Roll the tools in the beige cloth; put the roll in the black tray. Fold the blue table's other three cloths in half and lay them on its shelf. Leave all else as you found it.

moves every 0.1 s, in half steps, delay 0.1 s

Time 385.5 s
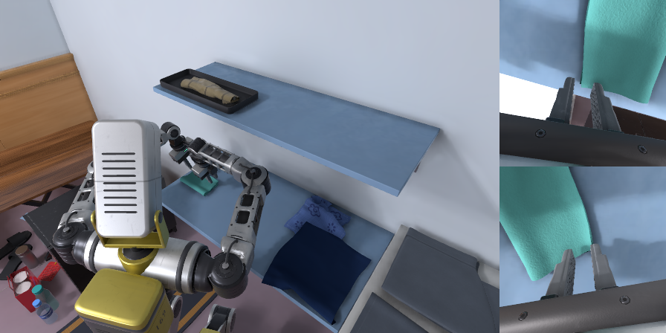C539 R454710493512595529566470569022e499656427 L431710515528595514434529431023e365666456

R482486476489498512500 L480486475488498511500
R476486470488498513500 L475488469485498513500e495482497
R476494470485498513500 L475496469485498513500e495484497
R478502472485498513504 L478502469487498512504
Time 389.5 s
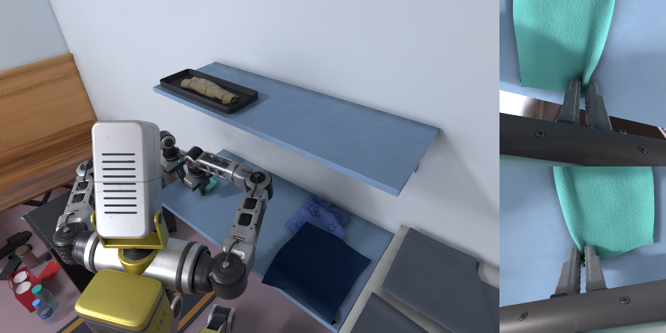C539 R443717479498599516565489575008e501661427 L420717500516599500435510425009e355668454

R505504506 L505504506
R505506506 L505504506
R504506504
hold
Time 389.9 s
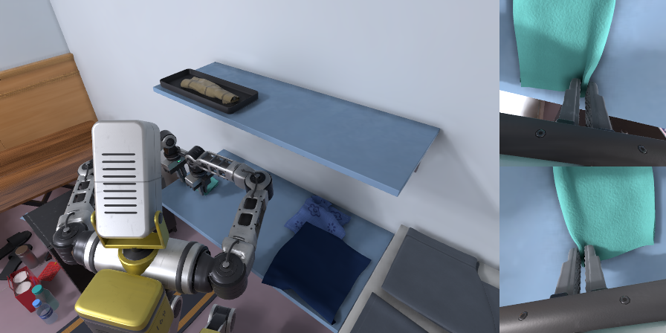C539 R444717480498599516565489575008e501661427 L421717501516599500435511425009e357668455

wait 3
R503502503 L501500501
R504496502499500501500 L501496501
R504488502 L501486501499500501500
R504480502499500501495 L501478501499498501500
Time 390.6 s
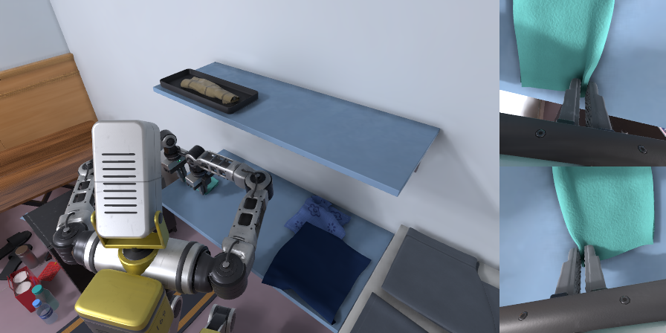C539 R445717480498599515565490575007e502661427 L421717501516599500435511425009e357668455

R503474500497500500500 L500472500499498501500
R503470500497498500500 L501470499499498501500
R504464496499496501500 L503464495499498501500
R509458492497496503500 L505458490497496503500
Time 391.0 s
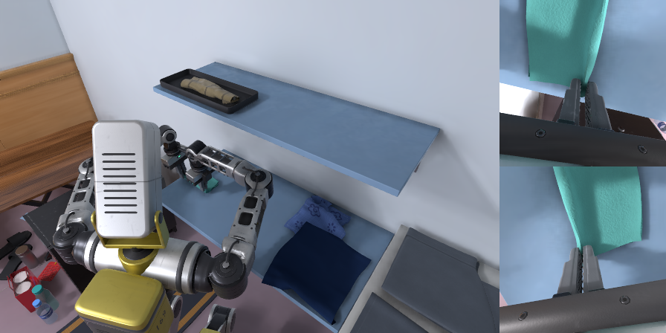C539 R445711481498599514565491576004e501658426 L421711501515599499436509424009e358665455

R511454488497492503500 L505454482497492503500
R514456485497490503500 L507456475497490503500
R517466480497490503500 L509464471497488503500
R521476476496488501500 L512476465497488503500
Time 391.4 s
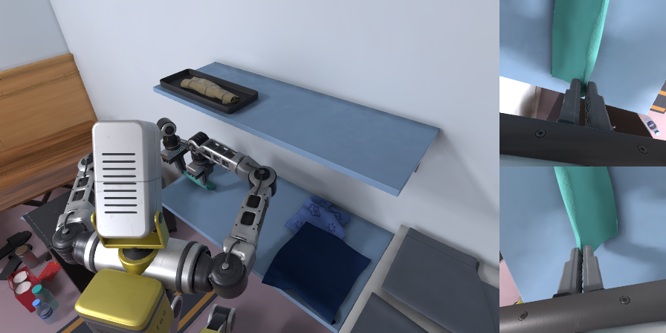C539 R448702478495599512561494579004e505654425 L422701497513599498440506420009e359661455

R528484468496484501500 L517486453497484503500e490484495
R532490461499480501500 L523490442497480503500
R538492453499478501500 L530492431496478501500
R542494447496476501500 L532492424496478501500
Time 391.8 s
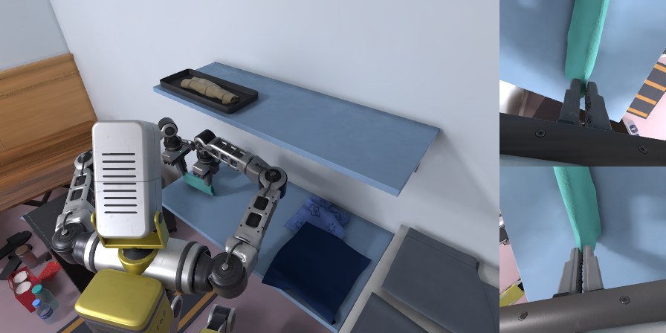C539 R454698471492599509551496586004e513653421 L426698487511599498450504413009e358658454

R545494445496476501500 L533494420496478501500
R545494445496476501500 L535496421496476501500
R539496450496478501500 L531496430497478500500
R534498457496482501500 L526496439499482501500
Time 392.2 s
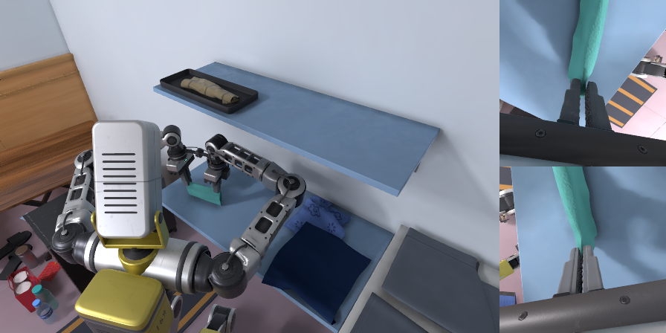C539 R463696459490599506535498594004e525654413 L434696470511599497466501406009e359657454

R525498468497486500500 L518498454497486503500
R517498480497490500500 L513498470497492500500e510488499
R506500492
L500500497
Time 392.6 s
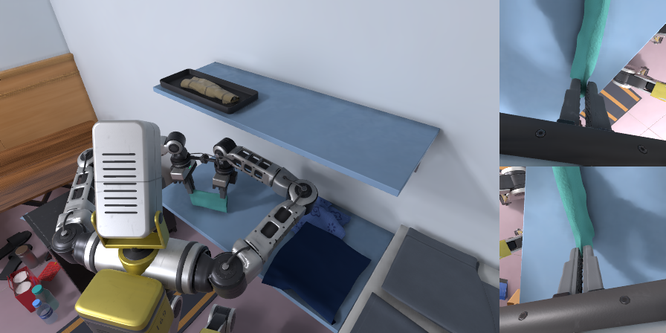C539 R469695452489599502524500597004e532655408 L438695459511599497477500403008e362654454

hold
L500500500
hold
B497500493
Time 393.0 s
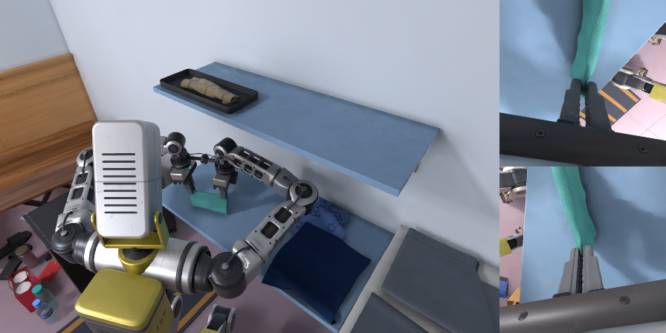C539 R469696452489599502524501597004e532655408 L438695459511599497477500403009e362654454

B493500480
R503500497 L501500499 B487500464
B482501451
L501500499 B478501441
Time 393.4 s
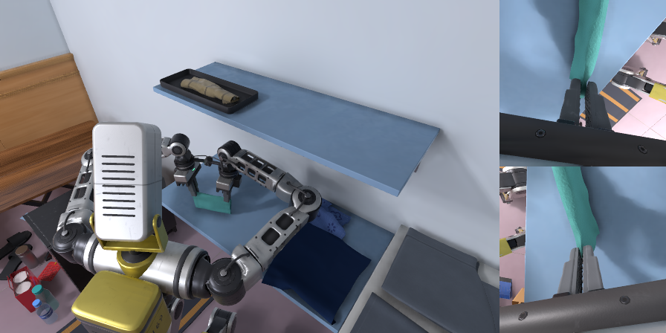C539 R474696446489599502529501596004e534655399 L444696455511599496471500404009e367654455

B476501435
R501500499 L501500499 B475502431
B475502431
B476502435
